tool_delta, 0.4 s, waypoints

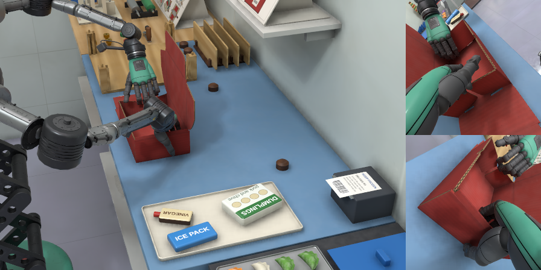R -105 953 1444, 30 95 9, -29 0 96, 28, tips 15 27 123, 21 70 125, 4 70 125, -13 67 122, -28 69 109. L -208 924 1667, 4 100 -2, -29 4 96, 0, tips 64 -96 80, 23 -70 100, 5 -72 105, -12 -67 100, -31 -60 86. Base. Camera 975, -1 53 85, 100 1 0

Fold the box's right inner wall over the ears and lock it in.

R497494500500501500477t503525492i499483495m500491497r501493498l500498500 L502505518496503500500t500500500i500499503m500500500r500496506l500500500 B500500500
